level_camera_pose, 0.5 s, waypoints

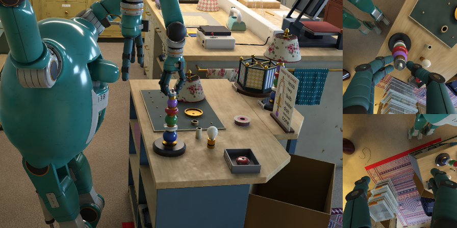R -88 401 1162, 1 100 0, 13 0 99, 126, tips 0 -75 146, 12 74 147, -12 74 147. L 43 637 1577, 0 100 0, 77 0 64, 26, tips 0 22 145, 12 -21 147, -12 -21 147. Base. Camera 1651, 2 42 91, 100 -6 0
R478600541501600500513500599126t500500500i500500500m500500500 L511659644500600500577500564026t500500500i500500500m500500500 B500500500

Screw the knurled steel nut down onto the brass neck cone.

R478601541500600500513500599126 L510660645500600500564500577019i500506500m500505500
